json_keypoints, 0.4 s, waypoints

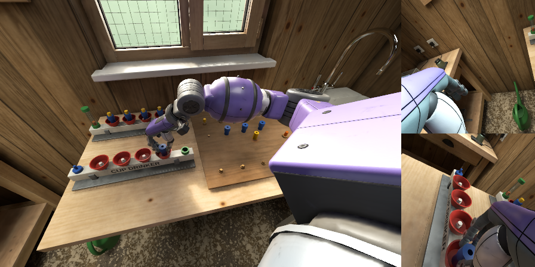R 467 -184 96, 0 0 -100, 80 60 0, 17, tips 15 30 124, 24 61 125, 5 63 125, -10 42 56. L 400 361 341, 0 0 -100, -100 0 0, 96, tips 15 12 123, 21 -106 124, 4 -106 125, -13 -107 122. Base. Head -44 44. Camera 146 -57 475, 52 -50 -70, -69 -72 0
{"right": {"points": [467.5, -184.4, 216.5, 452.7, -195.4, 96.5, 482.0, -173.1, 96.5], "thumb": [14.5, 30.4, 124.0], "index": [24.1, 61.4, 125.2], "middle": [5.2, 63.1, 125.1], "ring": [-10.0, 42.3, 56.5]}, "left": {"points": [399.7, 361.0, 460.6, 341.5, 360.8, 340.7, 457.5, 360.8, 340.6], "thumb": [15.1, 12.0, 123.1], "index": [21.1, -105.7, 124.2], "middle": [4.0, -106.2, 125.3], "ring": [-12.5, -106.9, 121.5]}, "base": [0.0, 0.0, 0.000], "head": [-0.765, 0.769]}

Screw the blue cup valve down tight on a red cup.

{"right": {"points": [468.2, -184.9, 217.6, 457.9, -188.6, 97.6, 478.2, -180.5, 97.6], "thumb": [19.0, 60.0, 112.1], "index": [21.4, 47.3, 120.2], "middle": [5.1, 49.2, 119.1], "ring": [-10.0, 42.4, 56.2]}, "left": {"points": [399.8, 360.9, 460.4, 341.6, 360.6, 340.4, 457.6, 360.7, 340.3]}, "base": [0.1, 0.1, 0.000]}
